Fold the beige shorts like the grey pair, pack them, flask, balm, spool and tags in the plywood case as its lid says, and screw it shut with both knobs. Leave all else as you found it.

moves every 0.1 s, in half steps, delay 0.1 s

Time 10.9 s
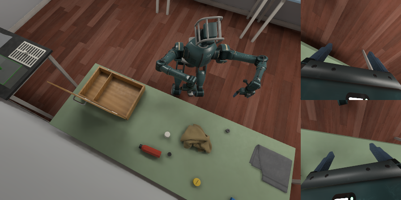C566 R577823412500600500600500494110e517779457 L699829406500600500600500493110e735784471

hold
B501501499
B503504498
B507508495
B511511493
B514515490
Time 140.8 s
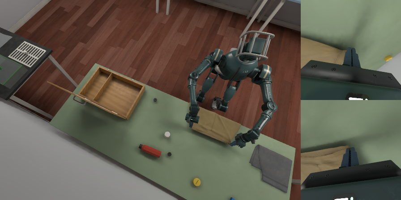C566 R585853343503589455409521535003e590804442 L668853303461589477460461417001e739808372

hold
hold
hold
hold
hold
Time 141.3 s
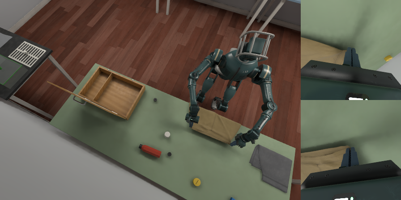C566 R585853343503589455409521535003e590804442 L668853303461589477460461417001e739808372

hold
hold
hold
hold
hold
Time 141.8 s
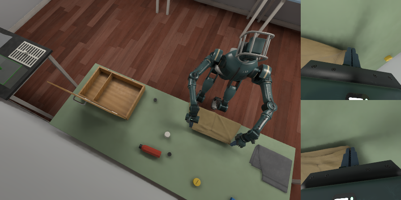C566 R585853343503589455409521535003e590804442 L668853303461589477460461417001e739808372

hold
hold
hold
hold
hold
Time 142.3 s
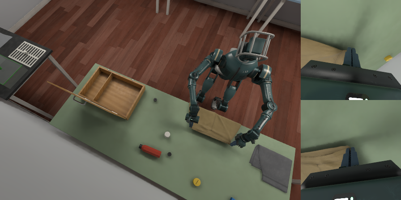C566 R585853343503589455409521535003e590804442 L668853303461589477460461417001e739808372

hold
hold
hold
hold
hold
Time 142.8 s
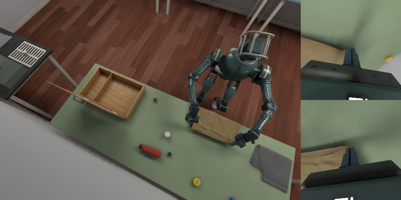C566 R585853343503589455409521535003e590804442 L668853303461589477460461417001e739808372

hold
hold
hold
hold
hold
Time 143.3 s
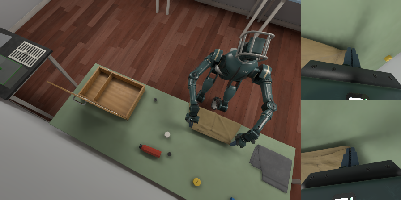C566 R585853343503589455409521535003e590804442 L668853303461589477460461417001e739808372

hold
hold
hold
hold
hold
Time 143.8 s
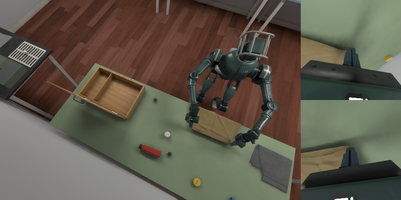C566 R585853343503589455409521535003e590804442 L668853303461589477460461417001e739808372

hold
hold
R498506501 L499504496
R501508502499500503500 L493508492
R501510502 L491510490
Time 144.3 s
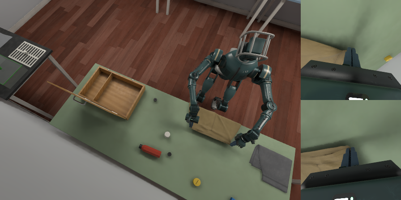C566 R585854343502589455409520535003e590804443 L667854302461589477460461417001e737808372

R501510502 L489508493
R503508501 L494506495
hold
hold
hold
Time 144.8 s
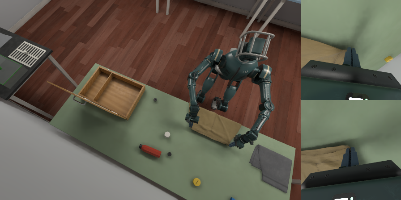C566 R585855343502589454408520535003e589805443 L666855301462589476460461417001e734809372

B501500500
B509500500
B521500500
B534500499
B544500499
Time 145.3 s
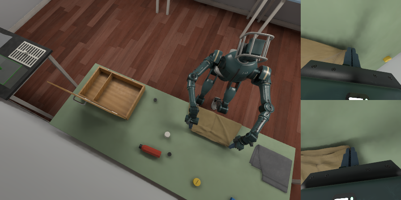C566 R582855336502589454408520535003e586805436 L663855294461589476460461417001e731809365

B553500499
B559499499
B562499499
B562500499
B560500498
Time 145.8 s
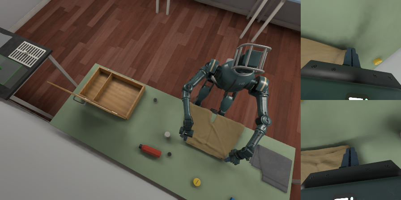C566 R566855304502589455409520535003e572805407 L646855262461589477460461417001e716809336

B554500498
B546499499
B537500500
B526500500
B513500500
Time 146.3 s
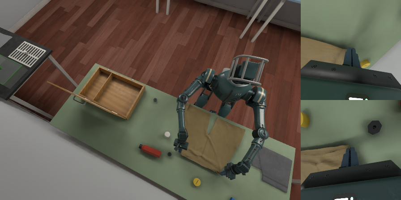C566 R556855286502589455409520536003e561805386 L636855243461589477460461417001e705809314

hold
hold
hold
hold
hold
R500500500 L500502500
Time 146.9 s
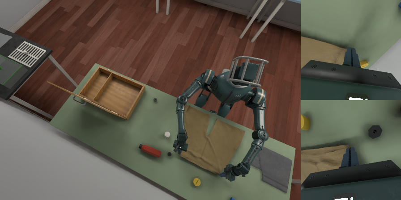C566 R556855286502589454409520536003e561805386 L636855243461589477460461417001e705809314

R498508501495502506500 L502510499
R498514501493506511500 L502520499
R498518501491506511500 L502524499
R497516499491506511500 L502524499501498502500
hold
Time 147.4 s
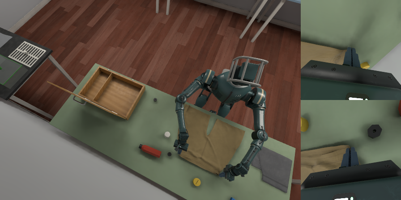C566 R556859285493586449409515538003e558806389 L637860243461589477460461417001e706811314

L502504499
hold
hold
L502502499499500498521
hold
hold
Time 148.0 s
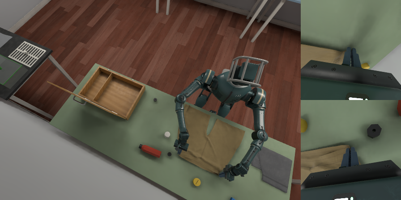C566 R556859286492585449409515539003e558806389 L637859242461589476461460417013e706811314

hold
hold
hold
L507494508504500499505
L512476511504502499512
L515452514501504497500
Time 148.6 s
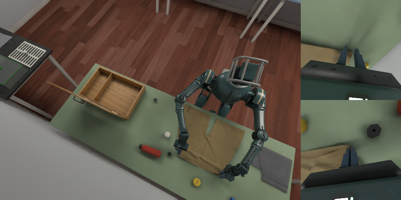C566 R556859285492585449409515539003e558806389 L638858243461589477461461417022e708810313

R500500500 L517446520501506496513
L515454527498516494500
L513464534495528491510
L513470540495532489500
L512474546495532489500e534480500
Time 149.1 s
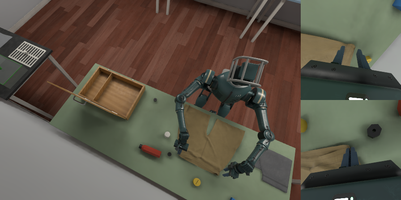C566 R556859285492585449409515539003e558806389 L642846250463591480446462425038e717805312

L512476551493532490500
L510476553493532490504
L509480556495532489500
L510482558495534489500
L511484562495534489500
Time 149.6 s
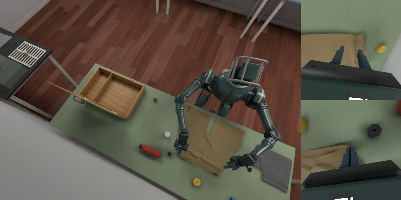C566 R556859285492585449409515539003e558806389 L645840265467593485422465448042e726801313

L509486562495532489504
L508488565494530487500e520484504
L508490565494532487500e518482505
L510492564495532489500
L508494565495532489504
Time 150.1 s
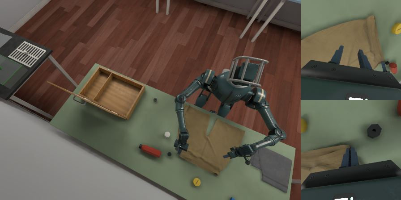C566 R556859286492585449409515539003e558806389 L647837283474596488407472477046e732798314

L506496565495532489500
L505498563497532490500
L503500562498532492500
L499500565500534492500
L496500568500534492500
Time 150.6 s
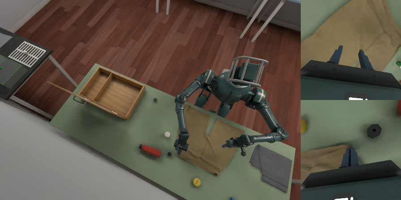C566 R556859285492585449409515539003e558806389 L649836300479597491402480507050e733797314

L494500567500534492500e487488500
L492500568500534492500
L489502571500534492500
L485502572501532491500
L483502572501532491500
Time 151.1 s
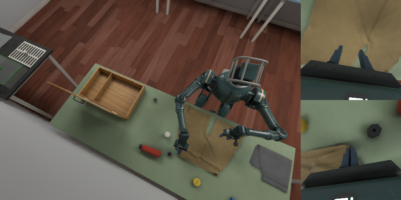C566 R556859285492585449409515539003e558806389 L646836321486599497410489541050e727795314

L479504574500534494500
L477504574500534494500
L477504574500534492500
L476506577500534492500e440490504
L474508577500532494500e437490507
